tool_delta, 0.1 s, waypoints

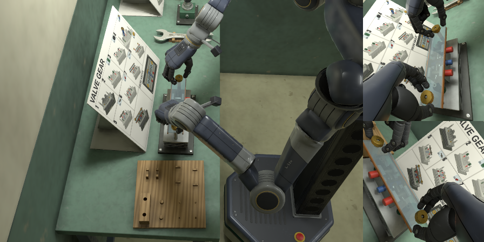R -10 1079 909, 1 100 1, -89 1 -45, 29, tips 15 24 124, 24 68 125, 7 68 125, -10 41 64, -21 39 58. L -23 1077 715, 1 100 0, 48 0 -88, 29, tips 15 -24 125, 23 -69 125, 7 -69 125, -10 -40 65, -21 -39 59. Base. Camera 1217, 0 83 56, 100 0 0

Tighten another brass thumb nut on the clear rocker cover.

R499502499498500450499t500501500i500500500m500501501r500500501l500500501 L501500501500500451499t500500500i500501500m500501500r500500501l501500501 B500500500
